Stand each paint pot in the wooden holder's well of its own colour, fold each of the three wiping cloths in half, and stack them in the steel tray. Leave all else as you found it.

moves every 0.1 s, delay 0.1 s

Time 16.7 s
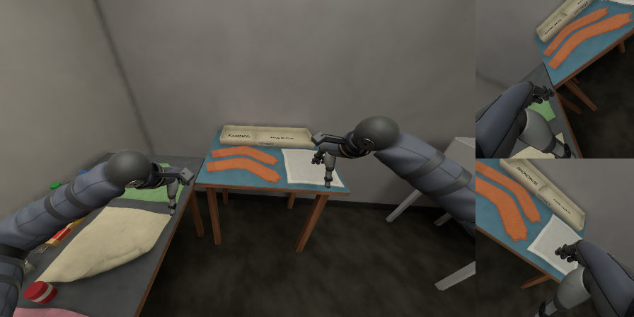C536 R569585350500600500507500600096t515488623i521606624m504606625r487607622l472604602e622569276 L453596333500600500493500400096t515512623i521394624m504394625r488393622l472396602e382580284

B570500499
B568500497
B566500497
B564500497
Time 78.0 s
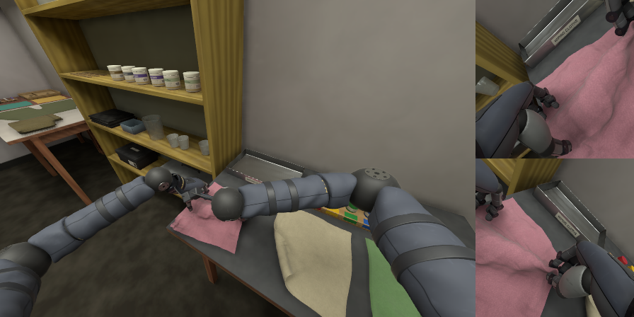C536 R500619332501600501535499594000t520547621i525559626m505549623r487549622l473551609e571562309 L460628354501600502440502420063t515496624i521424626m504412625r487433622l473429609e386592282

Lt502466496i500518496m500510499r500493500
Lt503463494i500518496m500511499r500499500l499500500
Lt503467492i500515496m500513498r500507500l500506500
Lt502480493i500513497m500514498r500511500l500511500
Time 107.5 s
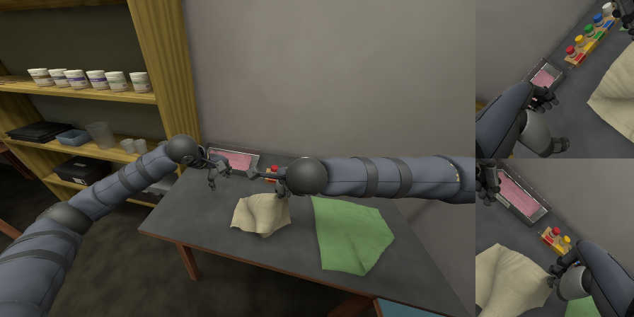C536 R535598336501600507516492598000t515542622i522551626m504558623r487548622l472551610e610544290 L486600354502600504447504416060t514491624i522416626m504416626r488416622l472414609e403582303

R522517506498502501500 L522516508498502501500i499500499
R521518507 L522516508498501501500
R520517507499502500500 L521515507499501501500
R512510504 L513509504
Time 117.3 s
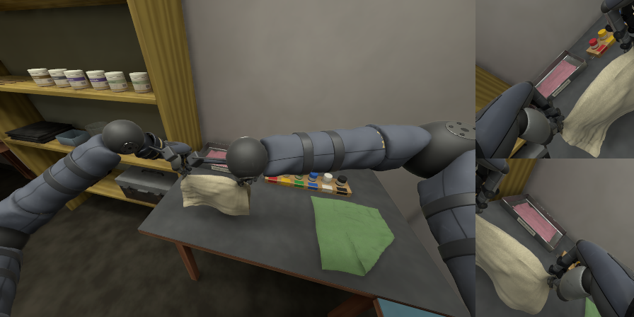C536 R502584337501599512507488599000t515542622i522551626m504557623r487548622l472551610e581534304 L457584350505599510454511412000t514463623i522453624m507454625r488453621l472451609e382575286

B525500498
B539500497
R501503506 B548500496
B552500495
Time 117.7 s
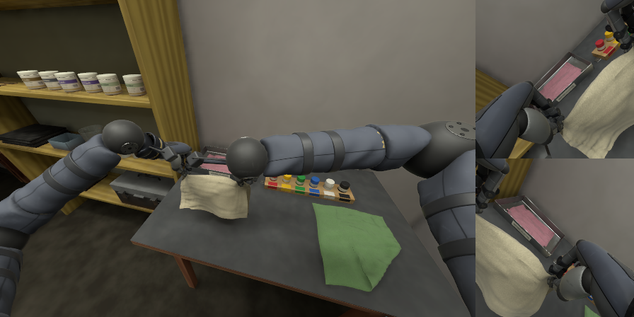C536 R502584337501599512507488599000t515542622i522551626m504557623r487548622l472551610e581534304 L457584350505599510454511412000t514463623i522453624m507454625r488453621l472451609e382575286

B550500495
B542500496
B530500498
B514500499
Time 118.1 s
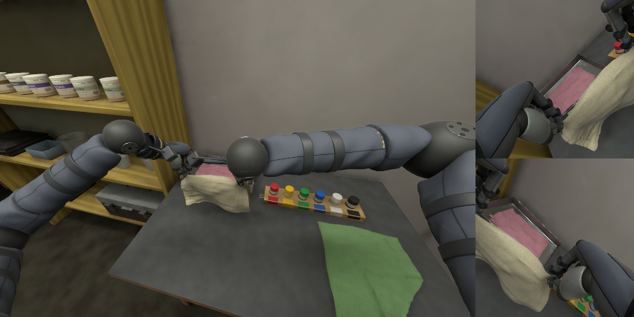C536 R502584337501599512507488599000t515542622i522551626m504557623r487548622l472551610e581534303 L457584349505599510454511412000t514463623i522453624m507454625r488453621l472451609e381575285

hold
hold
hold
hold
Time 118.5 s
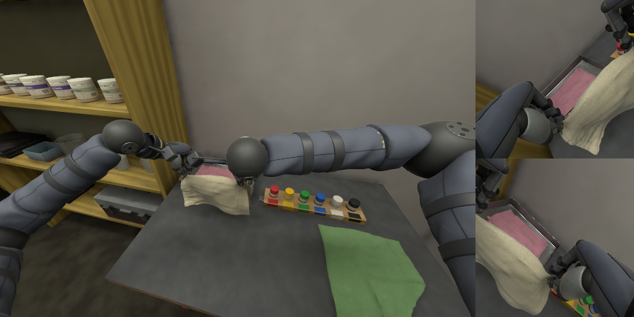C536 R502584337501599512507488599000t515542622i522551626m504557623r487548622l472551610e581534305 L457584350505599510454511412000t514463623i522453624m507454625r488453621l472451609e382575287

hold
hold
hold
hold
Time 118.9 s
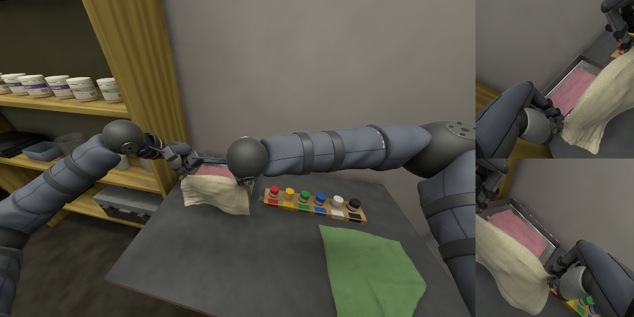C536 R502584337501599512507488599000t515542622i522551626m504557623r487548622l472551610e581534304 L457584350505599510454511412000t514463623i522453624m507454625r488453621l472451609e382575287

hold
hold
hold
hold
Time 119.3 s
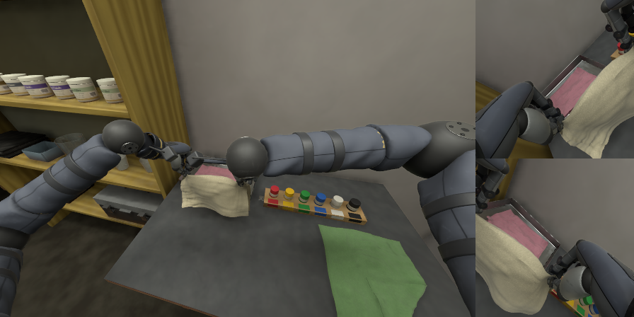C536 R502584337501599512507488599000t515542622i522551626m504557623r487548622l472551610e581534304 L457584350505599510454511412000t514463623i522453624m507454625r488453621l472451609e382575286

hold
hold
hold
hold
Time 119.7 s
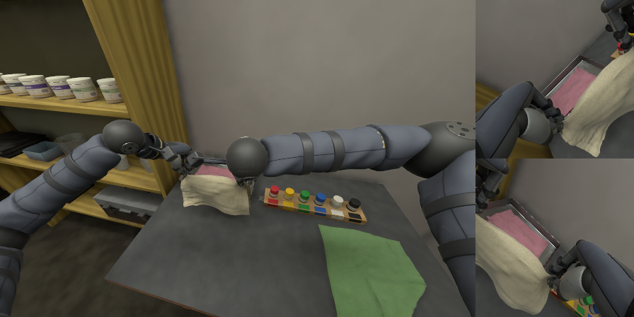C536 R502584337501599512507488599000t515542622i522551626m504557623r487548622l472551610e581534304 L457584350505599510454511412000t514463623i522453624m507454625r488453621l472451609e382575286

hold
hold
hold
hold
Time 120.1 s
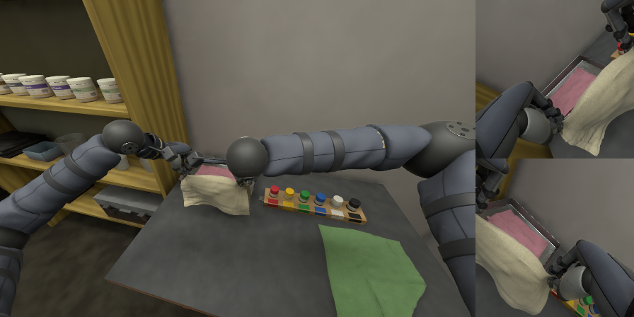C536 R502584337501599512507488599000t515542622i522551626m504557623r487548622l472551610e581534304 L457584350505599510454511412000t514463623i522453624m507454625r488453621l472451609e382575286

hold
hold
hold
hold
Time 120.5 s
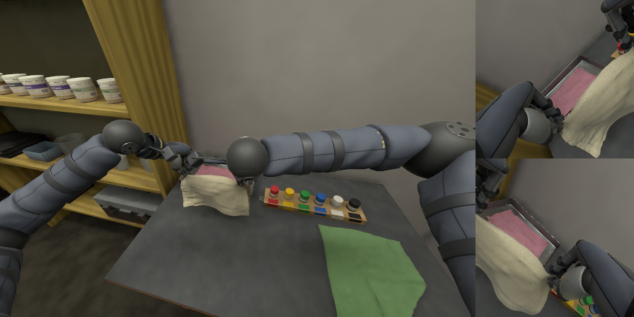C536 R502584337501599512507488599000t515542622i522551626m504557623r487548622l472551610e581534304 L457584350505599510454511412000t514463623i522453624m507454625r488453621l472451609e382575286

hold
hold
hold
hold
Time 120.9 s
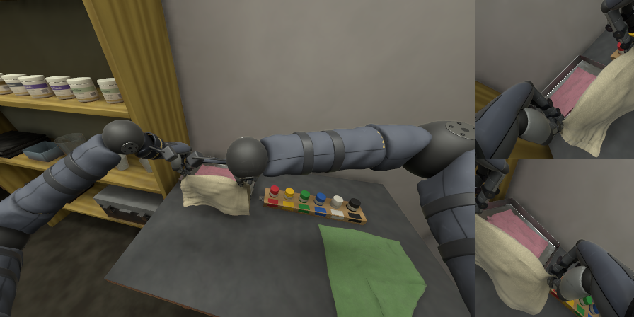C536 R502584337501599512507488599000t515542622i522551626m504557623r487548622l472551610e581534304 L457584350505599510454511412000t514463623i522453624m507454625r488453621l472451609e382575286

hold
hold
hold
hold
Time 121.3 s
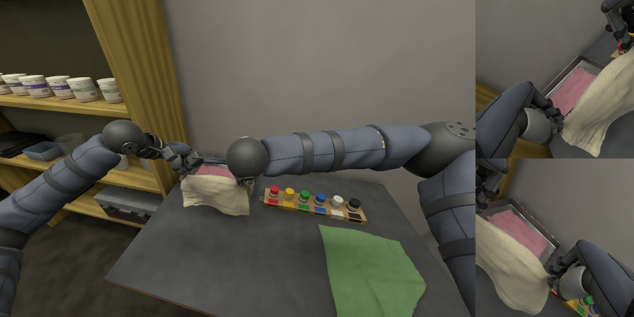C536 R502584337501599512507488599000t515542622i522551626m504557623r487548622l472551610e581534304 L457584350505599510454511412000t514463623i522453624m507454625r488453621l472451609e382575286

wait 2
R492508516 L492508516
R483515532 L484515532
R481519539 L482520539
R484520539 L484521539
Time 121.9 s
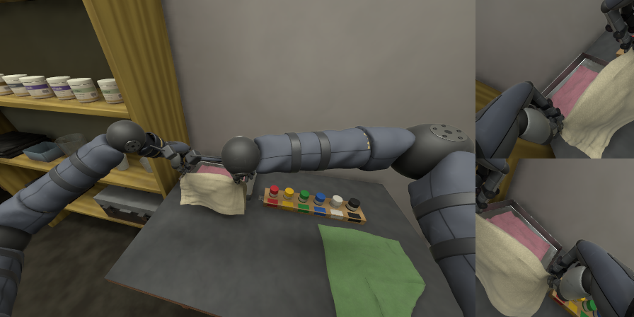C536 R498587344501599512507488599000t515542622i522551626m504557623r487548622l472551610e577536306 L453587357505599510454511412000t514463623i522453624m507454625r488453621l472451609e382576287

R491520537 L492520537501499500500
R498520536500500500500 L500519535501499500500
R504521536 L505519534
R508521535500500501500 L508520534500500501500
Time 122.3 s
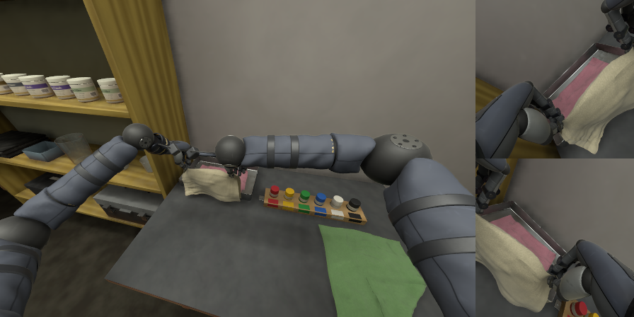C536 R494597362501599511507489599000t515542622i522551626m504557623r487548622l472551610e569544309 L450597375505599510455511411000t514463623i522453624m507454625r488453621l472451609e389581293

R510521534500500501500 L510520533
R510521533 L510520532500500500500
R509521530499500500500 L509520530499500501500
R507521528497500500500 L508520527498500502500
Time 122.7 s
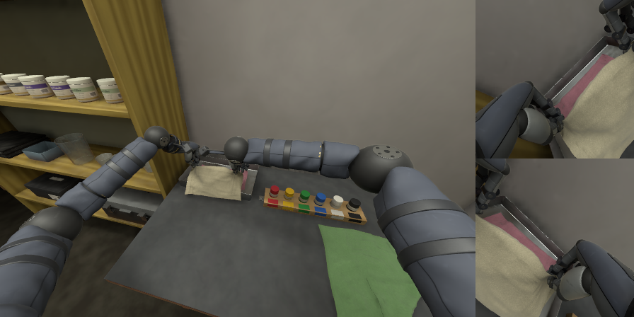C536 R498607377501600510507490599000t515542622i522551626m504557623r487548622l472551610e567551310 L453607390505600508455509411000t514463623i522453624m507454625r488453621l472451609e400583301

R507520525497500501500 L508519525497500502500
R507519522497500501500 L507519522497500502500
R506518520496500500500 L507517519498499502500
R505517518497500500500 L505517517498499501500
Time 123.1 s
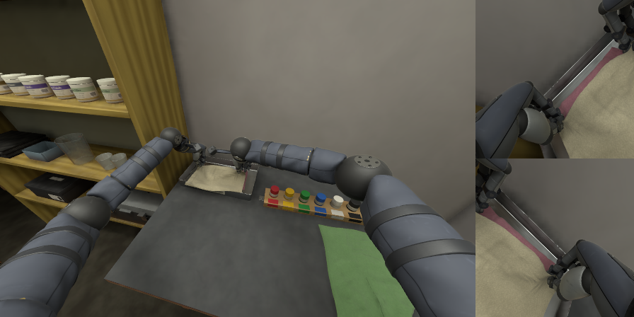C536 R501615387500600505507495600000t515542622i522551626m504557623r487548622l472551610e563556310 L456615399502600504454504411000t514463623i522453624m507454625r488453621l472451609e410582306

R504516515498500500500 L504515516498500501500
R503513513498500501500 L504514513498500501500
R502508508 L503508507499500501500
hold
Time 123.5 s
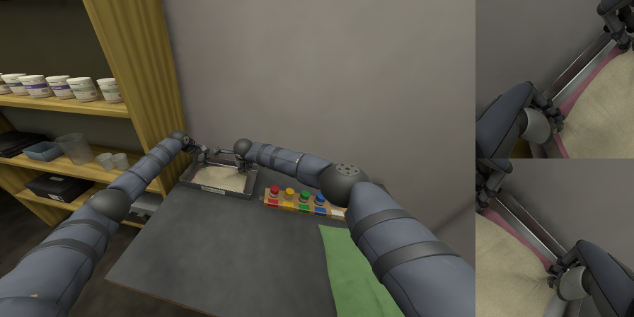C536 R503622394500600500507500600000t515542622i522551626m504557623r487548622l472551610e555561310 L458622406500600500455500411000t514463623i522453624m507454625r488453621l472451609e421581311

hold
R500499499
hold
hold
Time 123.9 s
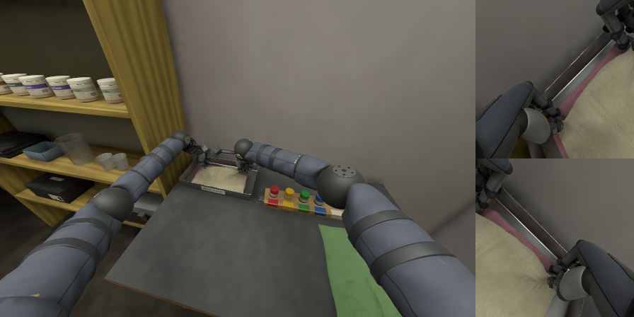C536 R503622395500600500507500600000t515542622i522551626m504557623r487548622l472551610e555561311 L458622407500600500454500411000t514463623i522453624m507454625r488453621l472451609e421581311

R501500500 L501500500
R501500501 L501499501
hold
R500500500
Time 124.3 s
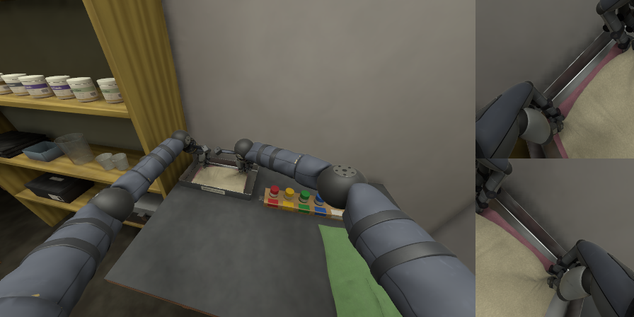C536 R503622395500600500507500600000t515542622i522551626m504557623r487548622l472551610e555561311 L459622407500600500454500411000t514463623i522453624m507454625r488453621l472451609e421581311

hold
hold
R500499500t504525488i497479490m501497499 Lt504473488i497516492r500499501
R500498500t502510496i498493497m500506501r499511502l497510502 L500499499t502486495i499502499m497496500r498489503l496490503
Rt501481503i500523503m500523503r499526503l496528502 Lt501516502i501474504m498475503r498471504l496470503
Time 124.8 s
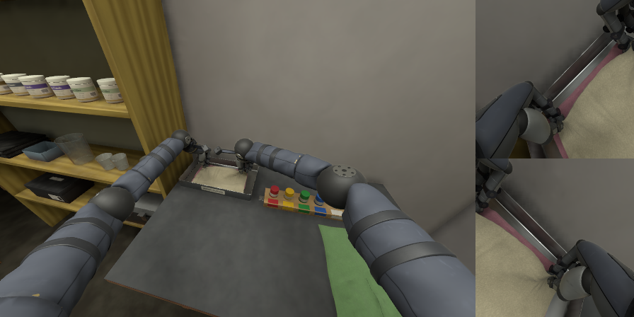C536 R503622395500600500507500600000t514543622i521552626m504558623r487549622l472551610e555561310 L459622407500600500454500411000t514463623i522453625m507454625r488452622l472451609e421581312

R500499500t501459503i500540500m500528503r498542500l498538499 L500499500t500536502i501459503m498455502r500456500l500458498
R501499503501500499500t502455502m500529501r500532499l501529497 L501499503501500499500t500539502i500460500m499461500r500468498l504469496
R502500505503500499500t500471499i499520497m500517499r502518498l502516496 L502499506503500499500t500526499i498479498m499478498r502483497l504482495
R502499506504500500500i500509498m500509499r502509498l503509497 L502497507504500498500i498489497m500490498r501492498l502492497
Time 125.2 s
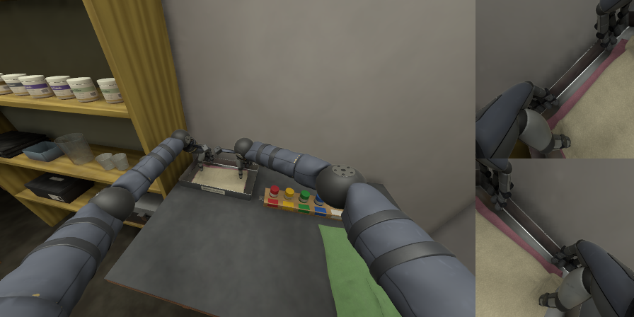C536 R503622396501600502507498600074t515501625i521590627m504591626r486590623l470590609e555561310 L459622408501600502455502411071t515497625i522411627m504410626r487410623l472409609e422580312

R502495506504500500500t500498500i500504499r501505499 L502493506504500498500m500495499
R501485502506500499500 L501484501506500497500i500496499
R500477496508500500500 L498476494507500496500e476502491
R496475482506500500500 L493476479505500497500
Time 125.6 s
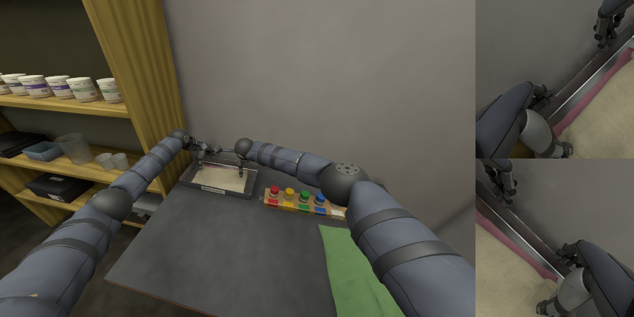C536 R504616397501599511507489599080t515499625i521594626m504594626r488595622l472595607e559558310 L459615409505599511455512412080t515501624i521406625m504406625r487405622l472404607e417581309

R492479469503500499500 L490479464
R489483460 L487485456
R487487456 L486487453
R487489454 L487489452
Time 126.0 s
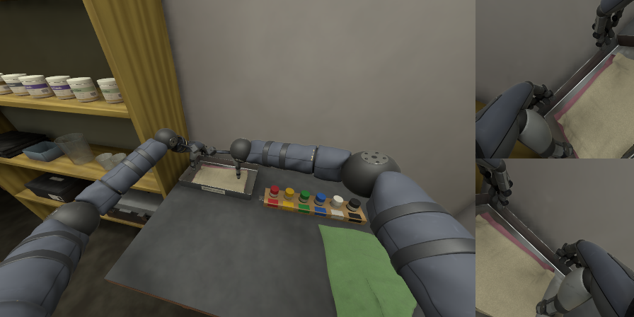C536 R499608381501599515507485599080t515499625i521594626m504594626r488595622l472595607e567550310 L454608391506599513455515412080t515501624i521406625m504405625r487405622l472404607e399584299

R489489454498500500500 L489490451498500501500
R495490453 L494490450e470494475
R502492455498499500500 L500492450498499500500e474493476
R509494464498494501500e525497494 L508496452497493500500
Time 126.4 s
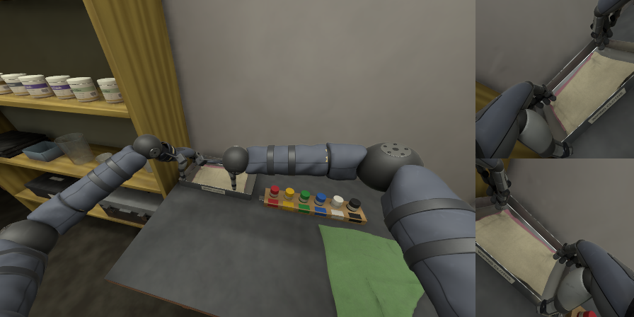C536 R497604363501599514507486599080t515499625i521594626m504594626r488595622l472595607e571547309 L452604372505599512455513412080t515501624i521406625m504405625r487405622l472404607e388583290

R515497474499488500500 L515498454496487500500
R521501482500485500500 L522500457496484501500
R523501486501484501500 L528502459496483501500
R526502488501483501500 L531504459496483501500
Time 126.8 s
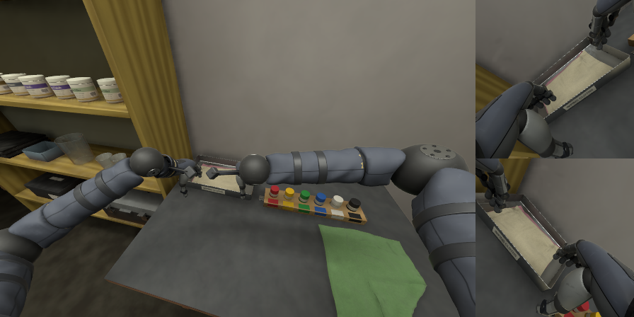C536 R505603352497599514486485598080t515499625i521594626m504594626r488595622l472595607e589545303 L461603349503600508476508403080t515501624i521406625m504405625r487405622l472404607e386585287

R530503490501483500500 L532504460496484501500
R532504492501483500500 L533504461497484500500e537510526
R533504493501483501500 L533504461497483500500e538502529
R532504493501484501500 L532504463496484501500e538489533
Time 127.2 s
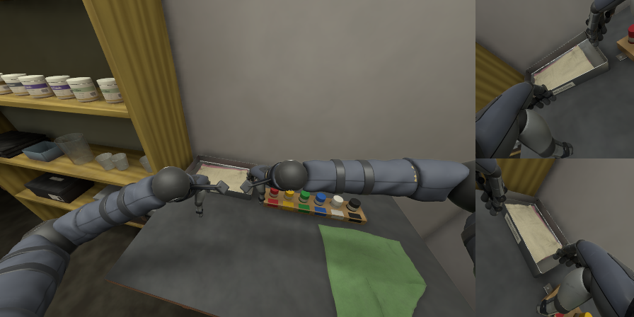C536 R517605348494599515463484592080t515499625i521594626m504594626r488595622l472595607e603547296 L473605334502600504498505400080t515501624i521406625m504405625r487405622l472404607e395589294

R529503494502486500500 L531503465497486501500e534463537
R519502496501491500500 L520502477498490501500e522459528
R508500498500496500500 L506501491e508478512
Le501494503
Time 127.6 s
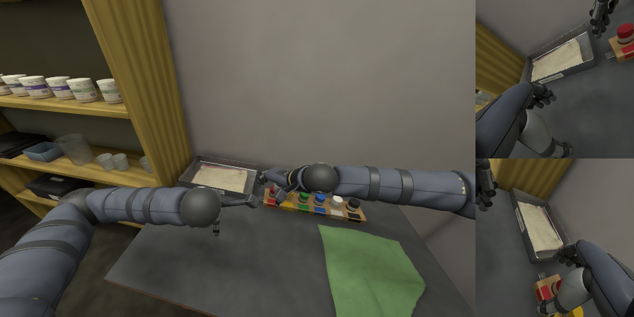C536 R527606346490598516448482583080t515499625i521594626m504594626r488595622l472595607e615547285 L483607322500600501516501401080t515501624i521406625m504405625r487405622l472404607e408577308

hold
hold
hold
hold
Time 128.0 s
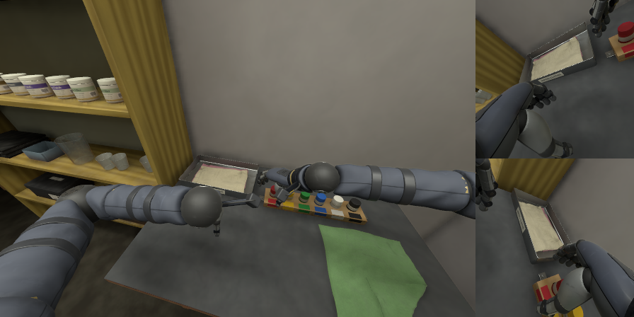C536 R527606346491598515448482583080t515499625i521594626m504594626r488595622l472595607e616547284 L483606321500600501516501401080t515501624i521406625m504405625r487405622l472404607e409576308

R500501500 L500500500
hold
hold
hold
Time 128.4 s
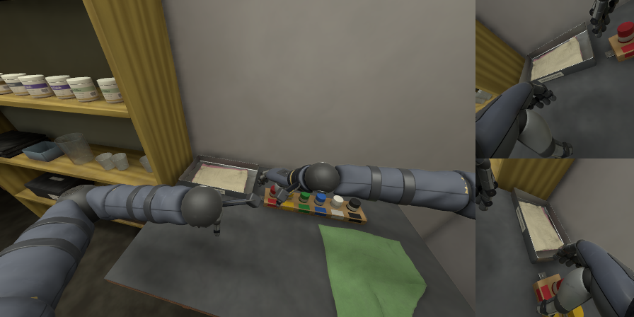C536 R527606346491598515448482583080t515499625i521594626m504594626r488595622l472595607e617547284 L483606321500600501516501401080t515501624i521406625m504405625r487405622l472404607e409576308

R500500499 B499500495
B498500485
L501499499 B497500471
R502500499 L502499499 B495500458
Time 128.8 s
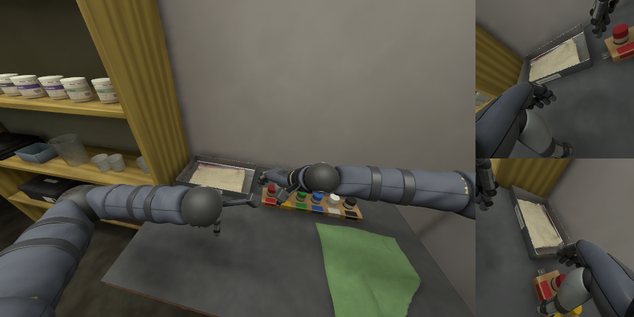C536 R527606346491598515448482583080t515499625i521594626m504594626r488595622l472595607e616547285 L483606321500600501516500401080t515501624i521406625m504405625r487405622l472404607e409576307

B494500447
R502499499 B493500438
L501500500 B492501432
B491501428
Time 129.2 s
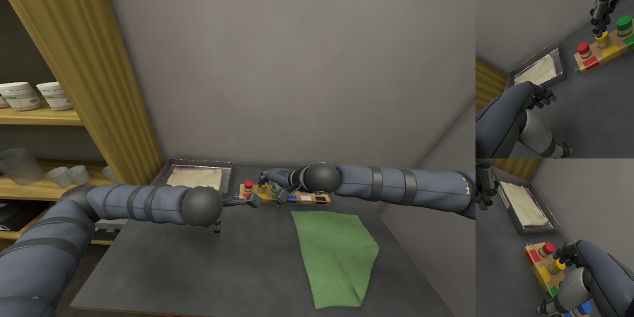C536 R528606346491598515448482583080t515499625i521594626m504594626r488595622l472595607e617547284 L484606321500600500516500401080t515501624i521406625m504405625r487405622l472404607e410576308

B491501428
B492501430
B492501434
B493500440
